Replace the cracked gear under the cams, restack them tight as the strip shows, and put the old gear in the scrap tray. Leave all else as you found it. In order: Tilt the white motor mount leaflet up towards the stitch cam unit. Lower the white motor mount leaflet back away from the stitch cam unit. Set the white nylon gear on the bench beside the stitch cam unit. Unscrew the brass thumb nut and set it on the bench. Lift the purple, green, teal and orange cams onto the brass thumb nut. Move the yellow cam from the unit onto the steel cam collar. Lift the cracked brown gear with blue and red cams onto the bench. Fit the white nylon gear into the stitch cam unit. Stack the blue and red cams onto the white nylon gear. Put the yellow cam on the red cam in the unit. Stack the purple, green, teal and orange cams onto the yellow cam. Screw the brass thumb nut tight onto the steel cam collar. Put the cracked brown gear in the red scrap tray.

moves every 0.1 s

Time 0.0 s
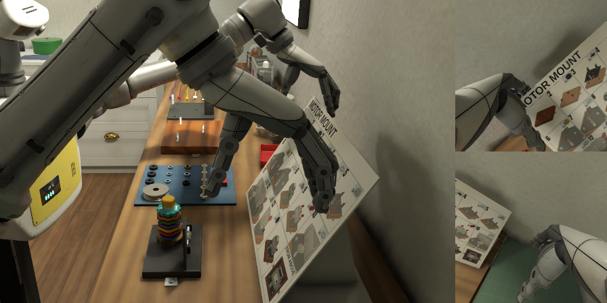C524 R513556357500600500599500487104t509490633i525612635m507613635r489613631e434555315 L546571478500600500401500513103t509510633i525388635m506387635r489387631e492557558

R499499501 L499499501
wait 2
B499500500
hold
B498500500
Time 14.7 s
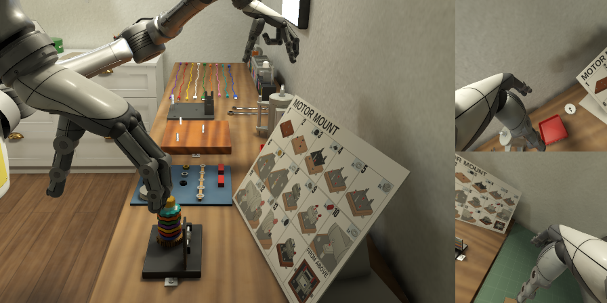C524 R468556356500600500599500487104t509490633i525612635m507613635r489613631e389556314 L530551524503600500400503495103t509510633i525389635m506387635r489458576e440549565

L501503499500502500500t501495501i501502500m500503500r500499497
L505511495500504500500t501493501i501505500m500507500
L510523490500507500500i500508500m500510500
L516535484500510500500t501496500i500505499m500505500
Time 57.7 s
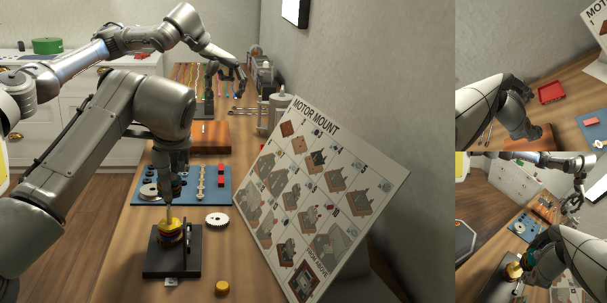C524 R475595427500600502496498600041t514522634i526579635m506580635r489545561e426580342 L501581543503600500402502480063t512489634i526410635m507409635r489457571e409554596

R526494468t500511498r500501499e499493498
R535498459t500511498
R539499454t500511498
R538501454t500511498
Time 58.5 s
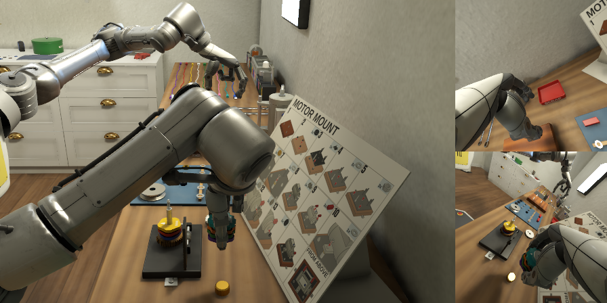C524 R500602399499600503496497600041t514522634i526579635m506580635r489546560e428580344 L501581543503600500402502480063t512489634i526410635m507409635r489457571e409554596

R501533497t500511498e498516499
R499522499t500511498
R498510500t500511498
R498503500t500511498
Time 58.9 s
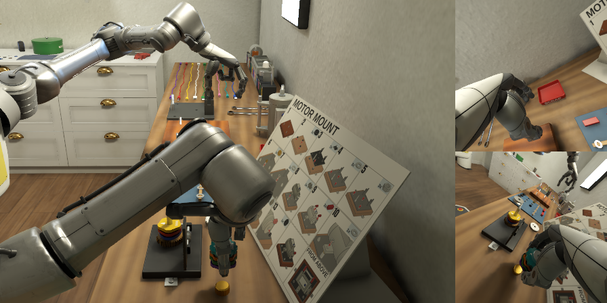C524 R501613398500600502496498600041t514522634i526579635m506580635r489546560e426585343 L501581543502600500402502480063t512489634i526410635m507409635r489457571e409554596

Rt500511498
Rt500511498
R499500500t500511498
R498506500t500511498
R498514500t500511498
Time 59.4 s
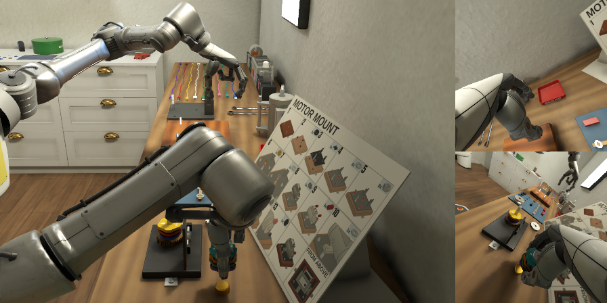C524 R501615398500600502497498600041t514522634i526579635m506580635r489546560e426586343 L501581543502600500402502480063t512489634i526410635m507409635r489457571e409554596

R498521500t500511498
R499523500t500511498
R499519499t500511498
R499512499t500511498
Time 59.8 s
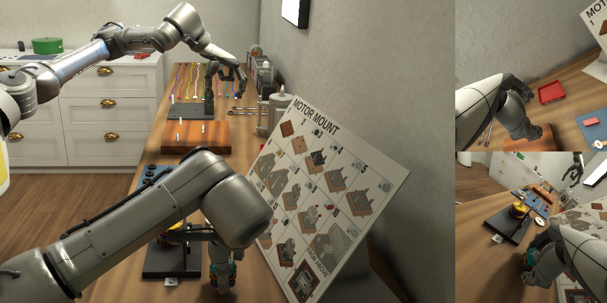C524 R501623398500600502496498600041t514522634i526579635m506580635r489546560e425591343 L501581543502600500402502480063t512489634i526410635m507409635r489457571e409554596

Rt500511498
Rt500511498
Rt500511498
Rt500511498
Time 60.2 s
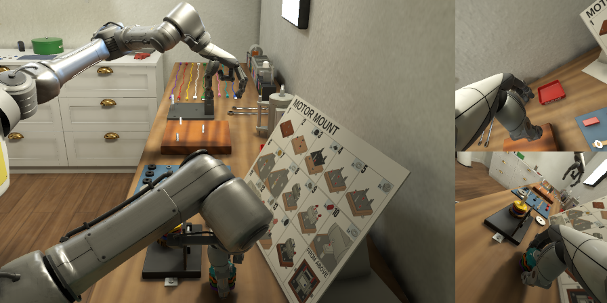C524 R501625398500600502497498600041t514522634i526579635m506580635r489546560e425592343 L501581543502600500402502480063t512489634i526410635m507409635r489457571e409554596

Rt500509499i499496500m500496499
Rt500503500i500499500m500499500
Rt500499500i500501500m500501500
hold
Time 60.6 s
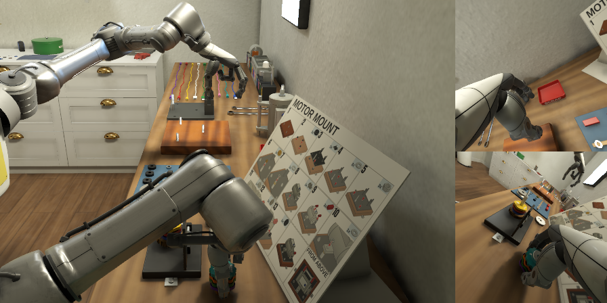C524 R501625398500600502497498600044t514520634i526580635m507581635r489546560e425592343 L501581543502600500402502480063t512489634i526410635m507409635r489457571e409554596

Rt500499500i500501500m500501500
Ri500501500m500501500
Rt500497500i500503500m500503500
Rt499494500i500507500m500506500r500499503
Rt499495500r500499506
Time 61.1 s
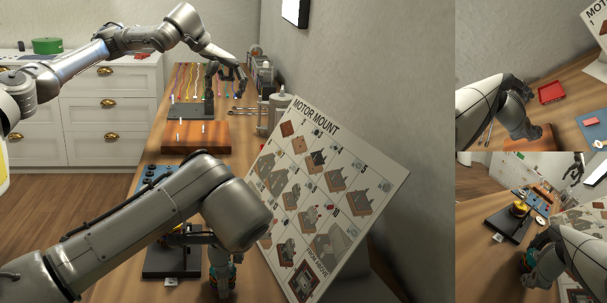C524 R501625398500600502497498600053t513516634i526585636m507585635r489546562e425592343 L501581543502600500402502480063t512489634i526410635m507409635r489457571e409554596

Rr500499507
R499497500r500499506
R499489500r500499505
R499480499r500498504
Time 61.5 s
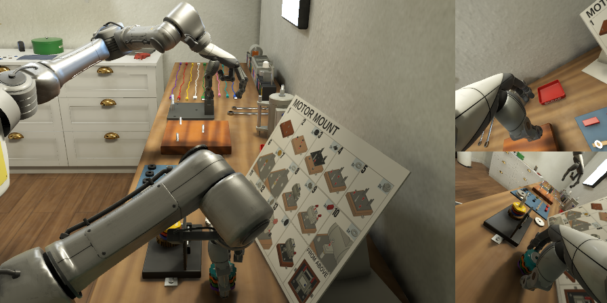C524 R501623398500600502496498600057t513514634i526587636m507587635r489544569e425591343 L501581543502600500402502480063t512489634i526410635m507409635r489457571e409554596

R498468499
R498458500
R499454500e506472505
R498455501
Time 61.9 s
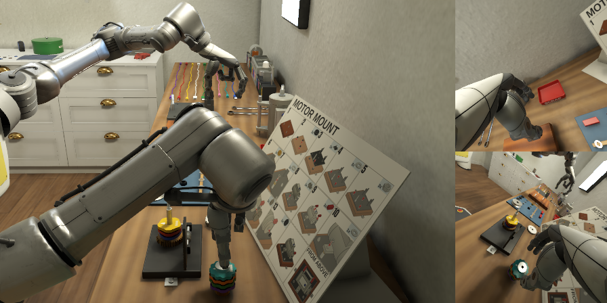C524 R501605398500600502497498600057t513514634i526587636m507587635r489543571e427582344 L501581543502600500402502480063t512489634i526410635m507409635r489457571e409554596

R493462506
R486471513
R476484525
R466494537
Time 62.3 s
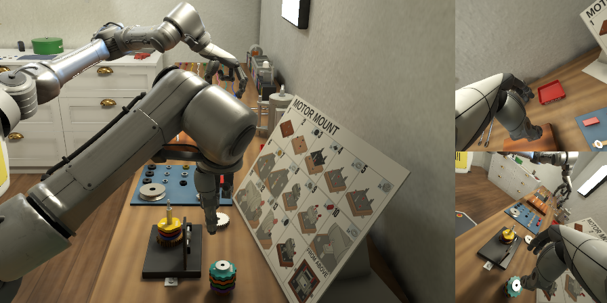C524 R493595406500600502497498600057t513514634i526587636m507587635r489543571e427576343 L501581543502600500402502480063t512489634i526410635m507409635r489457571e409554596

R459499545
R457500548
R461504542e499506499
R469511533
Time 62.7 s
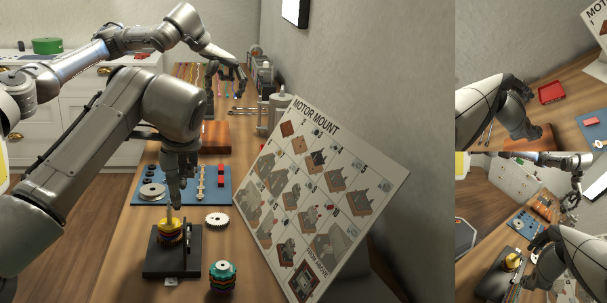C524 R477596425501600501497499600057t513514634i526587636m507587635r489543571e426579341 L501581543502600500402502480063t512489634i526410635m507409635r489457571e409554596

R480524520
R490536510
R496538503
R498532500
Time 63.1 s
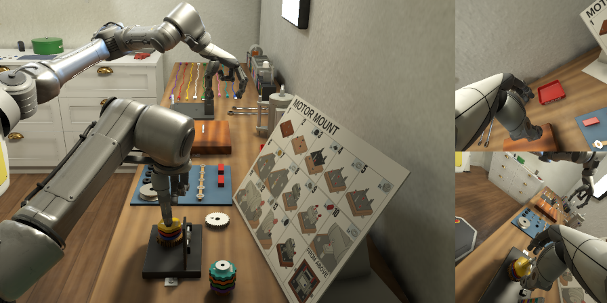C524 R474610429500600502497498600057t513514634i526587636m507587635r489543571e424587341 L501581543502600500402502480063t512489634i526410635m507409635r489457571e409554596

R498522499
R499513499
R499506499
hold
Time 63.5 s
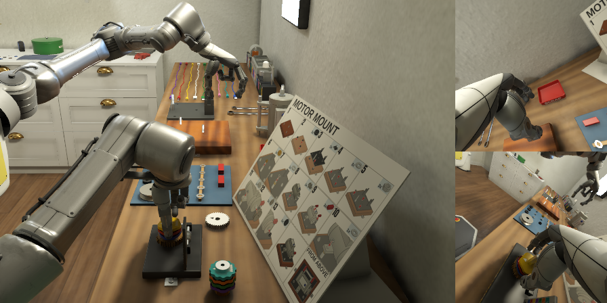C524 R473615429500600502497498600057t513514634i526587636m507587635r489543571e423591340 L501581543502600500402502480063t512489634i526410635m507409635r489457571e409554596

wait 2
R499500499t501504500i500496500m500497500
R499501499t501507500i500493500m500493500
Rt502510500i500490500m500490500
Rt501504500i500495500m500495500
